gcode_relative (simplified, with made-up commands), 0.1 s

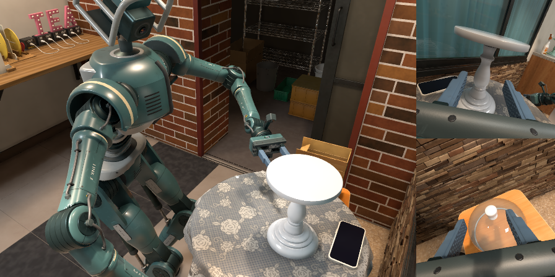R 437 -537 652, 72 -35 -59, -46 -89 -4, 66. L 523 -37 940, 50 -87 -4, -87 -50 1, 60. Base. Camera 543 -892 1562, -23 81 -54, 96 27 -1

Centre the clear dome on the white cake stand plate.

T1 G91 G1 X-1.5 Y-2.4 Z-3.7 A-0.7 B0.0 C0.2 S66.1
